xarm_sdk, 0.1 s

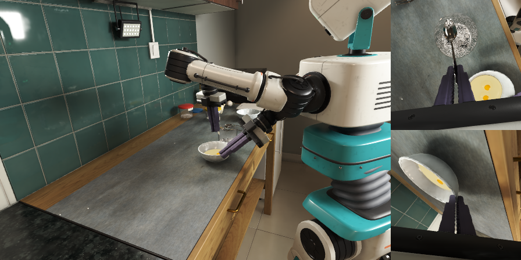R 290 332 50, 18 79 -59, -91 -9 -40, 5. L 463 291 93, 6 -13 -99, -90 -44 1, 8. Camera -477 681 456, 90 -28 -34, -32 -94 -6
right.set_servo_cartesian([290.2, 331.9, 50.4, -145.6, 44.3, -58.5])
right.set_gripper_position(30)
left.set_servo_cartesian([462.6, 290.7, 93.2, 179.7, -8.0, -63.7])
left.set_gripper_position(53)

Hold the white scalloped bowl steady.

right.set_servo_cartesian([290.3, 331.9, 50.7, -145.4, 44.4, -58.4])
right.set_gripper_position(0)
left.set_servo_cartesian([454.7, 301.9, 99.5, 180.1, -15.3, -65.1])
left.set_gripper_position(0)
